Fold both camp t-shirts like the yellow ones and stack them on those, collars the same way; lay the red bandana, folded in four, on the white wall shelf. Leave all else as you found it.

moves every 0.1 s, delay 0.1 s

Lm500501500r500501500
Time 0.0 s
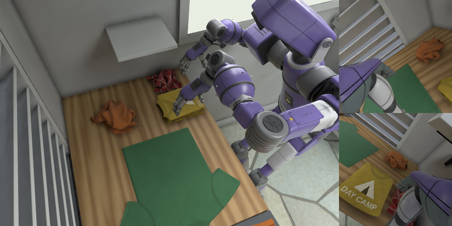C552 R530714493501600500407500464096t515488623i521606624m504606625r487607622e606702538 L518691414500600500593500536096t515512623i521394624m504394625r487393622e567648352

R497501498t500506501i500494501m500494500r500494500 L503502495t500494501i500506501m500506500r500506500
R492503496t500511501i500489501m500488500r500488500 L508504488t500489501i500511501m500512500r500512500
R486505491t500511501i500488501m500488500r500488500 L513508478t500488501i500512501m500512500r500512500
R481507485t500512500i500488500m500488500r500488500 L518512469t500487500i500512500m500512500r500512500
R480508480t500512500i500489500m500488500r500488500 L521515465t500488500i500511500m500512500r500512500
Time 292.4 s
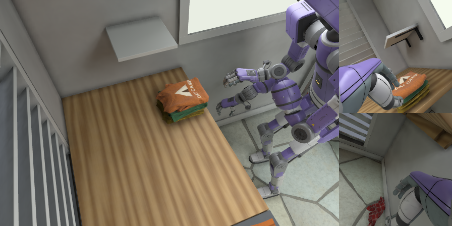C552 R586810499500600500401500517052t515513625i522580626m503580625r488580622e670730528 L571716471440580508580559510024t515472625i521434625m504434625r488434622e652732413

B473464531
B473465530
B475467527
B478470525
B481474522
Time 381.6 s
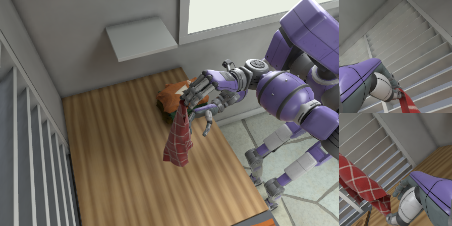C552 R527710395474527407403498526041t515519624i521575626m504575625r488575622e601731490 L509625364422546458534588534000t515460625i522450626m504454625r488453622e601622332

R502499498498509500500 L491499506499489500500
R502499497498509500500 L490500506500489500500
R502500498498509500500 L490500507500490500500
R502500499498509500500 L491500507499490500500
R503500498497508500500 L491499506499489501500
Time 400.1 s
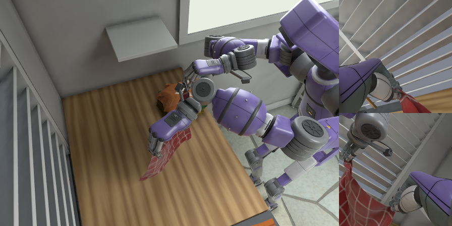C552 R515662410440579488423438485000t513542625i521548625m504550626r488546622e550674485 L487662346468591472568542560000t515460625i522450626m504453626r488453622e587642342

hold
hold
hold
hold
hold
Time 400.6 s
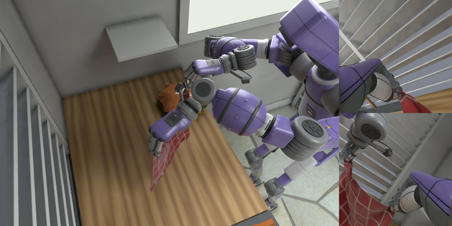C552 R515662410440579488423439485000t513542625i521548625m504550626r488546622e550674485 L487662346468591472568542560000t515460625i522450626m504453626r488453622e587642342

hold
hold
hold
hold
hold
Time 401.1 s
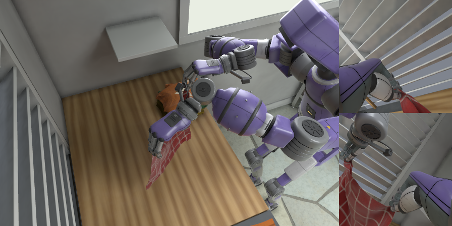C552 R515662410440579488423439485000t513542625i521548625m504550626r488546622e550674485 L487662346468591472568542560000t515460625i522450626m504453626r488453622e587642342

hold
hold
hold
hold
hold
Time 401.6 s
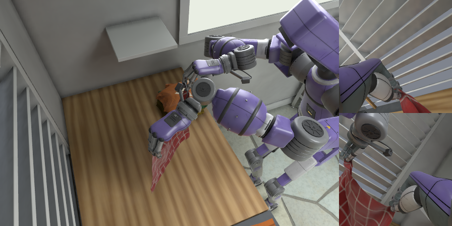C552 R515662410440579488423439485000t513542625i521548625m504550626r488546622e550674485 L487662346468591472568542560000t515460625i522450626m504453626r488453622e587642342

hold
hold
hold
hold
hold
hold
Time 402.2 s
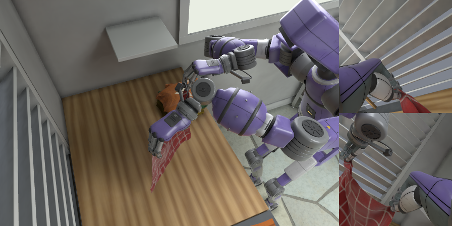C552 R515662410440579488423439485000t513542625i521548625m504550626r488546622e550674485 L487662346468591472568542560000t515460625i522450626m504453626r488453622e587642342

hold
hold
hold
hold
hold
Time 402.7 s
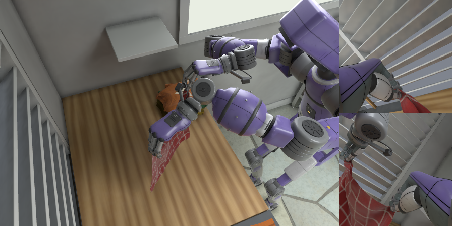C552 R515662410440579488423439485000t513542625i521548625m504550626r488546622e550674485 L487662346468591472568542560000t515460625i522450626m504453626r488453622e587642342

R501500500
R504501498501500499500 L504501498
R508502496501500498500 L508502495
R513502493501500497500 L513503492501500499500
R517503492501500495500 L517504491
R518504491501500495500 L518504490
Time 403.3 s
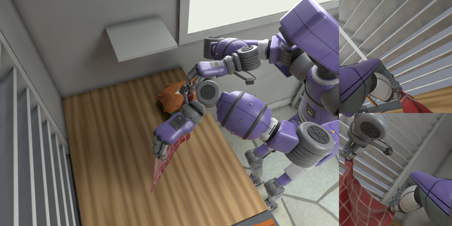C552 R520663408443581489420442484000t513542625i521548625m504550626r488546622e549674482 L492663344469591473568542560000t515460625i522450626m504453626r488453622e589642338

R518504490501500495500e495488487 L518504490501500499500
R518504490501500495500e495471497 L518504490
R518503491501500494500e497461500 L518504490501500499500e513498482
R518504492501500494500e499462498 L518505490
R518504491501500494500e500467494 L518504490501500499500
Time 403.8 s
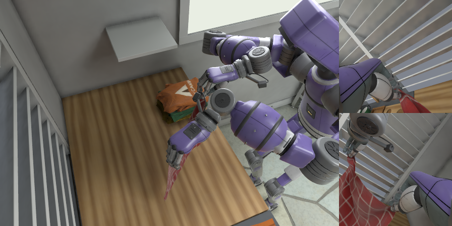C552 R530665403451587490415450484000t513542625i521548625m504550626r488546622e546664477 L501665339469591474569540560000t515460625i522450626m504453626r488453622e596642326

R518504491501500494500e501469491 L519505490501500498500
R518503491501500494500e501473491 L519504490
R518504491502499495500e501478489 L518505490
R517504491502499495500e502480488 L517503490501500499500e508499491
R514504493501500495500e502486490 L514505492e510503489
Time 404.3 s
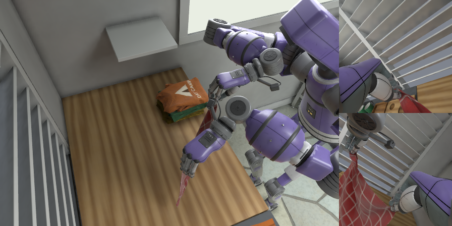C552 R540668398459591492411459482000t513542625i521548625m504550626r488546622e547648473 L512667333471592475569539561000t515460625i522450626m504453626r488453622e604642317

R510501495e502488492 L510502494
R505500497500500499500e502490496 L505500497
Re501494502 L502503500500500499500
R500501500500500499500 L500501500
R500502501e502495502 L499502500
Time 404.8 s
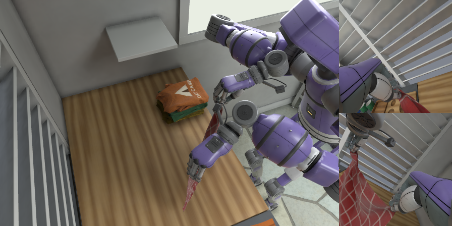C552 R544669397463593493409463482000t513542625i521548625m504551626r488546622e548642470 L515669331472593475570538561000t515460625i522450626m504453626r488453622e607644313

R498504501e502494506 L497504501
R495508502e502496508 L495508503
R492512504e502498511 L492513504
R489515505e503497513 L489515505
R488517505e503497514 L488517506
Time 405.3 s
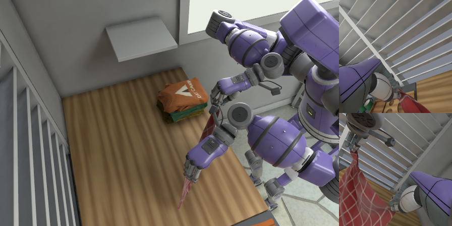C552 R541673398463593493409463482000t513542625i521548625m504551626r488546622e549640473 L513673332472593475570538561000t515460625i522450626m504453626r488453622e605645314

R489515505 L489515505
R493509504 L493510503
hold
hold
hold
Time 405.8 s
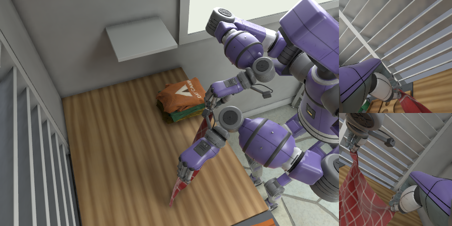C552 R537678400463593493409463482000t513542625i521548625m504551626r488546622e549640478 L509678334472593475570538561000t515460625i522450626m504453626r488453622e602648317

hold
hold
R494507502 L494507502
R489514504 L489513505
R486517506 L486516507499501501500
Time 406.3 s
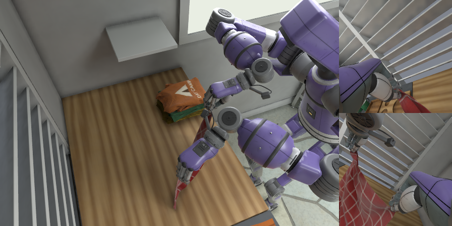C552 R536680400463593493409463482000t513542625i521548625m504551626r488546622e549641478 L507680335472593475570537561000t515460625i522450626m504453626r488453622e601649318

R486515507 L486516506499502501500
R487515506500500501500 L487516506499502501500
R487515506 L487516506499502501500
R486516506e501509511 L486515506499502502500
R485516507e502507512 L486516506499502502500
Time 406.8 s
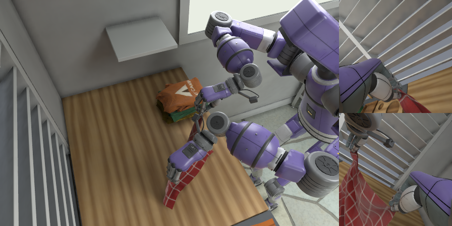C552 R528690404463593493409462482000t513542625i521548625m504551626r488546622e550649485 L499690338469592474571540558000t514460625i522450626m504453626r488453622e595655323

R486515507 L486515507499503502500
R486514506500500501500 L487515506499503501500
R485514506 L486514506499503502500
R486514506 L486514506499503502500
R486514507499500501500 L486515507499503502500
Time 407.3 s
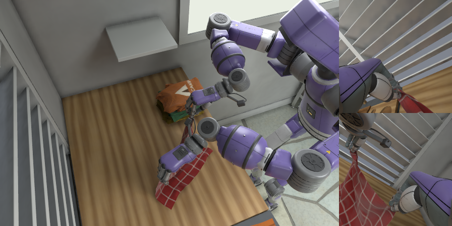C552 R520697407462592493410461482000t513542625i521548625m504551626r488546622e550653489 L492697342465590474573543553000t514460625i522450626m504453626r488453622e592659327

R485514507 L486514507499503502500e493506511
R486514506 L486514507498503502500
R486514507 L485513506498503502500
R485514507500499501500e503504506 L485515506499503502500
R484514507 L485514507499504503500
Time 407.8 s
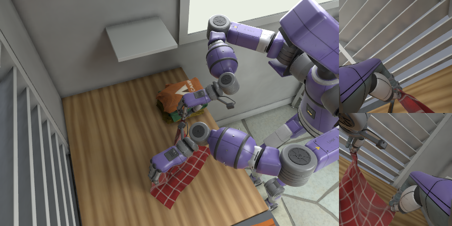C552 R513705410461592492410460482000t513542625i521548625m504551626r488546622e552658493 L484705345461588474574547548000t514460625i522450626m504453626r488453622e588663334

R485514506500500501500 L486514507499504503500
R486514506 L486514506499503502500
R485514507 L486514506498503502500
R485513507499500501500 L486513507498504503500
R485513507 L485514507499504503500
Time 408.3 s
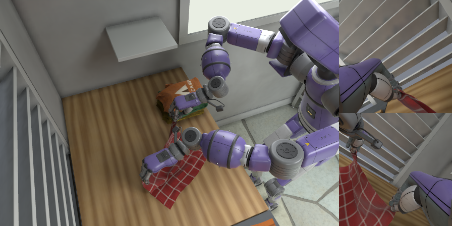C552 R503713414460591492411459482000t513542625i521548625m504551626r488546622e553662496 L475713349455586475575552541000t514460625i522450626m504453626r488453622e584671344

R486513507500500501500 L485513506499503503500
R488510505 L488510505499503502500
R491507503 L492507504
R496504502 L496504502500501501500
hold
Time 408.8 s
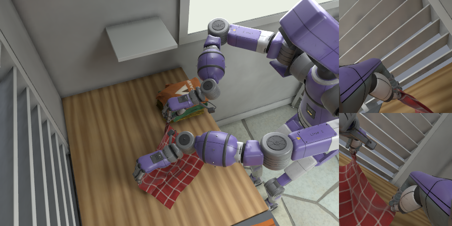C552 R498718417459591492411458482000t513542625i521548625m504551626r488546622e554664497 L469718352452584476576554537000t514460625i522450626m504453626r488453622e583675352

hold
hold
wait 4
R501499501 L499499503500501500500
R502497502500501500500 L497497506499502501500
R504496504500502500500 L495495510499502501500e499504509
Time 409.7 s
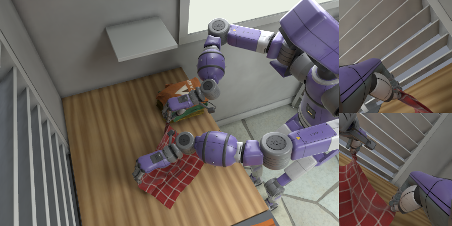C552 R498718417459591492411458482000t513542625i521548625m504551626r488546622e554664497 L469718352451584476576554537000t514460625i522450626m504453626r488453622e582675353

R505496506500502500500 L493494513500502501500
R505496506500502500500 L493494514500503501500
R505495506500502500500e502495504 L493492514499504502500
R505495506500503500500e501494502 L493493514499503502500
R505496506500503500500 L493494513499503501500
